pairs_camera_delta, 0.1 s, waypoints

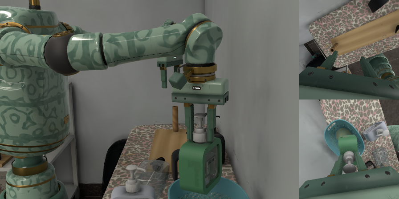R 110 74 799, 4 97 24, -91 -6 41, 34. L 84 -64 1483, 3 98 22, -65 19 -74, 70. Base. Camera 1260, -3 -97 -22

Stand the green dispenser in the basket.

R: position x=+1 y=+10 z=+2 grip=-11 | L: position x=+0 y=+0 z=+0 rotation rx=+0.4 ry=+0.5 rz=+0.0 | base forward=+0 left=-1 turn_left=+0.0
